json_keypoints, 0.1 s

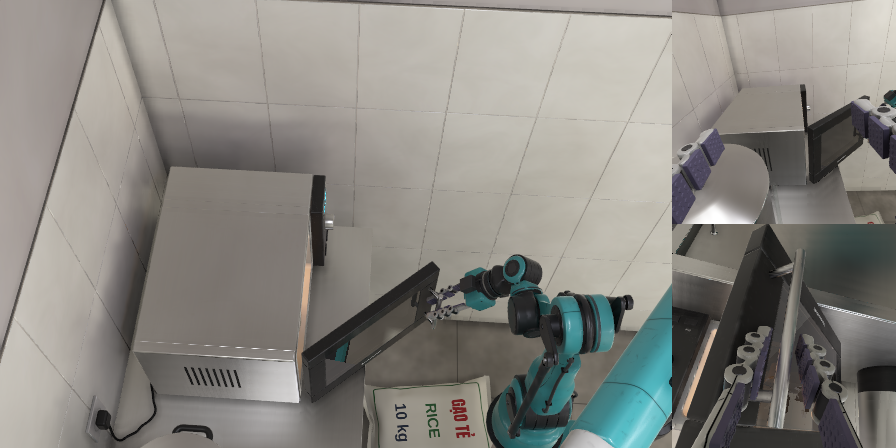R 237 -438 180, 66 2 -75, -3 100 0, 26. L 577 127 537, 6 -100 -7, -99 -7 12, 116. Camera 411 404 1968, 4 -51 -86, -100 -7 0
{"right": {"points": [157.3, -439.6, 270.5, 237.2, -460.8, 180.5, 235.9, -414.4, 180.4]}, "left": {"points": [569.8, 246.7, 545.3, 509.3, 122.8, 545.3, 644.0, 131.6, 528.7]}}

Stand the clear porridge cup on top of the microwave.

{"right": {"points": [157.7, -440.3, 271.0, 236.9, -461.5, 180.3, 235.7, -414.4, 180.4]}, "left": {"points": [569.9, 246.2, 545.4, 509.4, 122.2, 545.3, 644.1, 131.1, 528.8]}}
